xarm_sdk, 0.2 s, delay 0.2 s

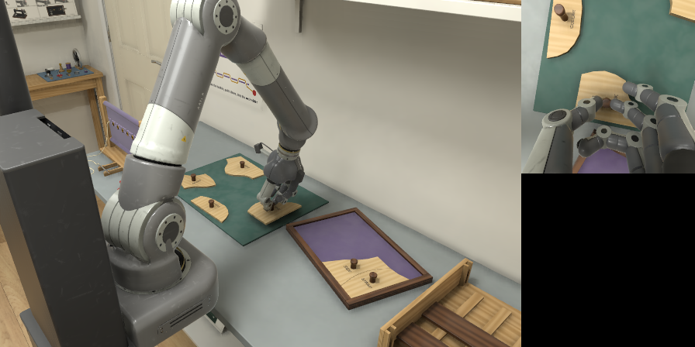R 525 150 53, -3 28 -96, 99 12 0, 11, tips 0 -21 176, 30 33 178, 0 13 175, -30 -25 119. Camera -224 -632 733, 59 65 -48, 74 -67 -1
arm.set_servo_cartesian([524.8, 149.5, 53.3, 179.8, -16.4, 96.7])
arm.set_gripper_position(63)
arm.move_thumb(0.0, -21.3, 176.5)
arm.move_index(30.3, 32.5, 178.2)
arm.move_middle(0.0, 13.4, 174.6)
arm.move_ring(-30.3, -25.4, 119.3)

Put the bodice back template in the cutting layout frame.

arm.set_servo_cartesian([525.2, 149.5, 71.4, 179.7, -16.4, 96.8])
arm.set_gripper_position(0)
arm.move_thumb(0.0, -9.9, 172.1)
arm.move_index(30.3, 32.5, 178.4)
arm.move_middle(0.0, 0.0, 168.8)
arm.move_ring(-30.3, -25.7, 118.5)
